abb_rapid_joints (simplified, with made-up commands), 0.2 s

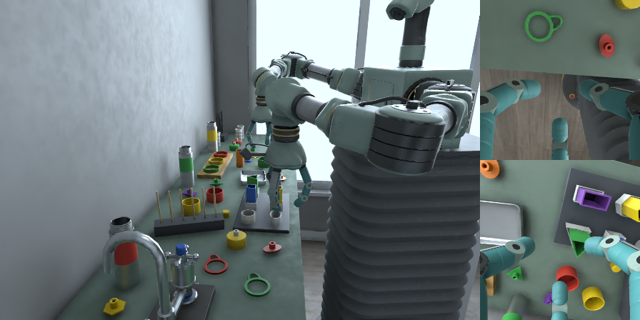R joints 111 53 -111 122 -111 96 154, 415 -251 211, 0 0 -100, 46 89 0, 57, tips 0 -37 147, 32 18 147, -32 18 147. L joints 91 54 -84 121 -126 117 -37, 418 250 210, 0 0 -100, 42 -91 0, 46, tips 0 31 146, 27 -16 146, -27 -16 146. Torso joints 411. Base. Camera 540 962 546, -3 -95 -31, -100 3 -2
T_ROB_R: MoveAbsJ [110.7,52.7,-110.6,121.8,-110.9,96.3,154.1], v10, fine, tool0;
T_ROB_R: g_MoveTo 57.4;
T_ROB_R: Set_thumb [0.0,-36.9,146.6];
T_ROB_R: Set_index [31.7,18.2,146.9];
T_ROB_R: Set_middle [-31.7,18.2,146.9];
T_ROB_L: MoveAbsJ [90.6,53.7,-84.1,121.4,-126.2,117.2,-36.9], v10, fine, tool0;
T_ROB_L: g_MoveTo 46.5;
T_ROB_L: Set_thumb [0.0,31.3,146.5];
T_ROB_L: Set_index [27.0,-15.6,146.3];
T_ROB_L: Set_middle [-27.0,-15.8,146.4];
Set_torso [411.3];
Set_base [0.0,0.0,0.0];

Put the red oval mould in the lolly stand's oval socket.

T_ROB_R: MoveAbsJ [112.5,59.8,-113.8,123.0,-112.4,96.6,141.2], v200, fine, tool0;
T_ROB_R: g_MoveTo 57.9;
T_ROB_R: Set_index [32.1,18.3,146.9];
T_ROB_R: Set_middle [-32.1,18.3,146.9];
T_ROB_L: MoveAbsJ [90.6,53.7,-84.1,121.4,-126.2,117.2,-36.8], v10, fine, tool0;
T_ROB_L: g_MoveTo 46.2;
T_ROB_L: Set_thumb [0.0,30.7,146.4];
T_ROB_L: Set_index [27.0,-15.7,146.3];
T_ROB_L: Set_middle [-27.0,-16.0,146.3];
Set_base [0.1,-0.1,0.0];
